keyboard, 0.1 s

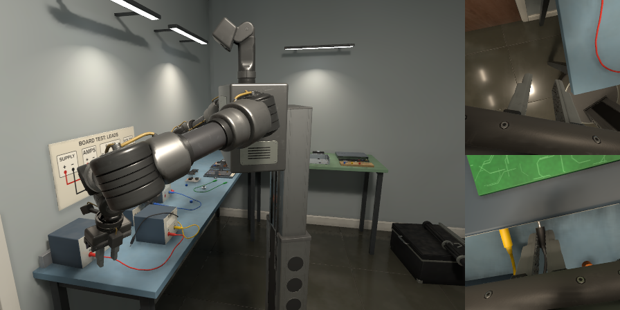R -434 586 1290, -28 96 7, 22 0 97, 11. L -364 464 708, -23 96 18, 61 0 79, 30. Base. Camera 630, 0 22 97, 100 1 0

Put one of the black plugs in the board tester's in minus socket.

R> a3 x10
